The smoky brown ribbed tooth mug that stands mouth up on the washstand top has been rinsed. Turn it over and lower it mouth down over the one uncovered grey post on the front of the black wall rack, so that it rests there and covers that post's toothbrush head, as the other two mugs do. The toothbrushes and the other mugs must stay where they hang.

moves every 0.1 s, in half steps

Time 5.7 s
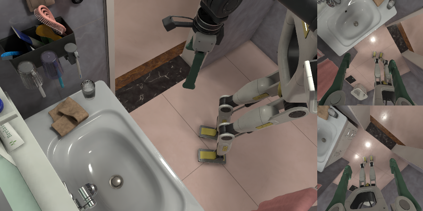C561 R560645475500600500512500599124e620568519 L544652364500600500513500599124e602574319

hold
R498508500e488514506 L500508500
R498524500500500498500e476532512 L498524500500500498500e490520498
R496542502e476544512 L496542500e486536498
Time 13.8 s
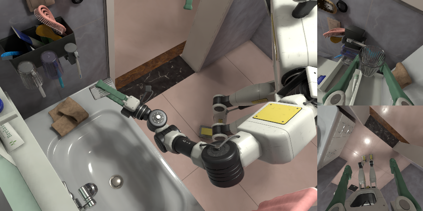C561 R557682475507600499513500599124e606603525 L473722386414494551501599514056e571676300

L488432492452506564500e522550476
L488432494454502566500e518554486
L488434492456498566500e514548492
L488434492456494566500e500530506
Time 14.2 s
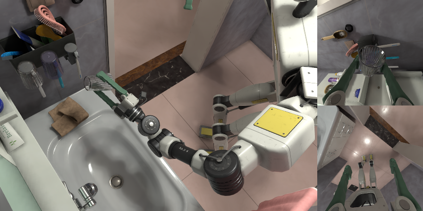C561 R557682475507600499513500599124e606603525 L470707384423473557455587480056e575687296

L488432492458492568500e486512520
L488430494462488568500e476508532
L490430494464484570500e478518534
L486426496468480570500e480528538
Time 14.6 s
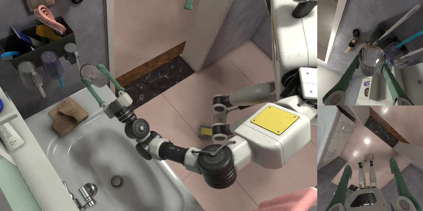C561 R557682475507600499513500599124e606603525 L468692382436453561423544453056e571689302

L482418498474478570500e478536548
L474414508480480560500
L466414520488484548500
L462424532496490532500
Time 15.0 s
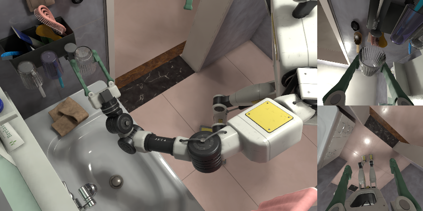C561 R557682475507600499513500599124e606603525 L462673385452438562420503440056e565694314

L462446538500496514500
L466464536502500504500
L474474528
L482486518
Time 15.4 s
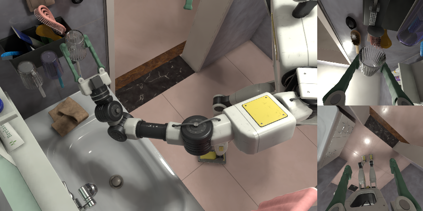C561 R557682475507600499513500599124e606603525 L455666392454436561420500440056e560696328

hold
hold
hold
L494504512
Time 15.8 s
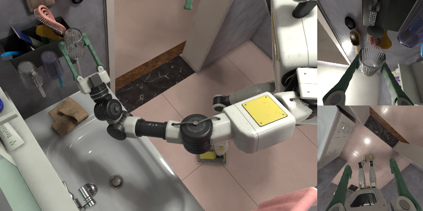C561 R557682475507600499513500599124e606603525 L454666393454436561420500440056e559696330

L486508524
L480510534
L478512534
L482520530
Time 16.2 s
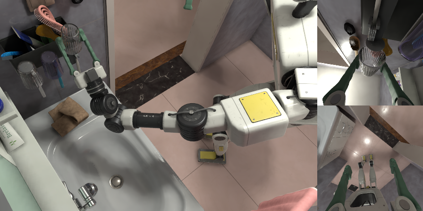C561 R557682475507600499513500599124e606603525 L451668400454436561420500440056e558701342

L486524522500498500500
L488534514500498498500
L492544508496498496500
L496546504492500494500
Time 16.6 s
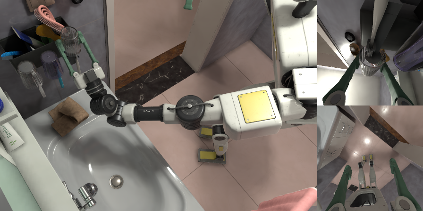C561 R557682475507600499513500599124e606603525 L449676403452438562421500439056e559707354

L496546502490500492500e504506468
L496546504488500490500e502500454
L496548506486500490500e502496458
L496546504488500492500
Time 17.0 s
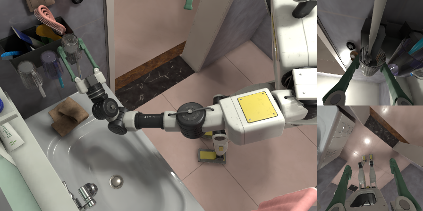C561 R557682475507600499513500599124e606603525 L448686404449447567421500439056e559707347

L498540504
L498534502498500498500
L498528502
L498522500
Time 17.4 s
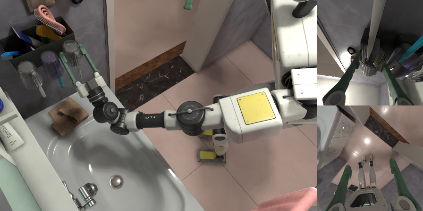C561 R557682475507600499513500599124e606603525 L448693404448449568421500439056e561711351

L500516500
L500510500
hold
hold
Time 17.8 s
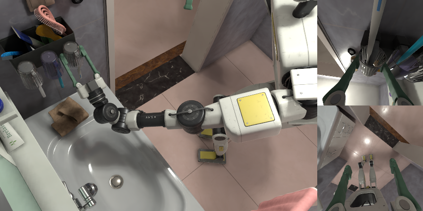C561 R557682475507600499513500599124e606603525 L448695404448448568421500439056e561713353

L498502500500502500510
hold
hold
hold
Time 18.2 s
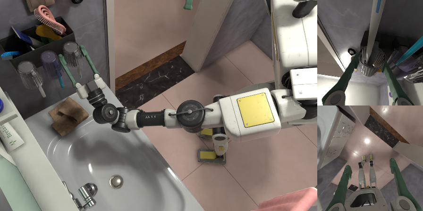C561 R557682475507600499513500599124e606603525 L447695404448448568420500440066e561713353

L502496500
L508492494e498494472
L514492484e500490442
L522494470
